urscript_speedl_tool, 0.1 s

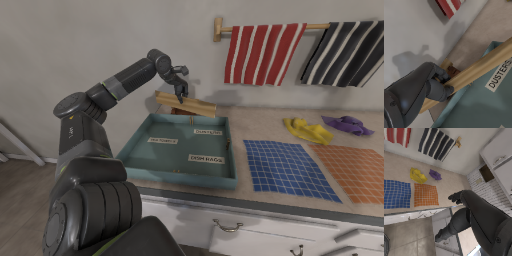R 464 -55 23, 0 100 0, 71 0 71, 96, tips 15 -12 123, 21 106 124, 4 106 125, -13 107 122, -28 104 102. L -58 278 610, 0 100 0, -52 0 -85, 6, tips 17 -37 123, 22 -59 126, 4 -57 125, -12 -51 122, -28 -54 110. Base. Head 45 35. Camera 434, -2 60 80, 100 3 0

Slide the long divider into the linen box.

speedl(in_tool([0.000, 0.000, 0.000, 0.00, 0.00, 0.00]), a=5) # right
rq_move(0) # right
set_thumb([0.000, 0.000, 0.000]) # right
set_index([0.000, 0.000, 0.000]) # right
set_middle([0.000, 0.000, 0.000]) # right
set_ring([0.000, 0.000, 0.000]) # right
set_little([0.000, 0.000, 0.000]) # right
speedl(in_tool([0.064, 0.062, 0.000, 0.00, -0.01, 0.70]), a=5) # left
rq_move(255) # left
set_thumb([-0.011, 0.000, 0.008]) # left
set_index([0.000, 0.000, 0.000]) # left
set_middle([0.000, 0.000, 0.000]) # left
set_ring([-0.006, 0.010, -0.005]) # left
set_little([0.000, 0.000, 0.000]) # left
set_base([0.000, 0.000, 0.00])
set_head([0.00, 0.00])
